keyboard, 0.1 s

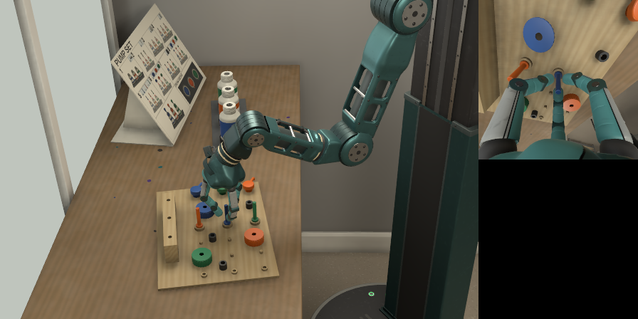R -80 1041 1317, 0 100 0, 100 0 -8, 18, tips 0 -17 153, 15 9 153, -15 9 153. Base. Camera 1094, -3 56 83, 100 5 0

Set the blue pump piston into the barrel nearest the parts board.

> x10 thumb 0 3 0 index -2 -1 0 middle 2 -1 0
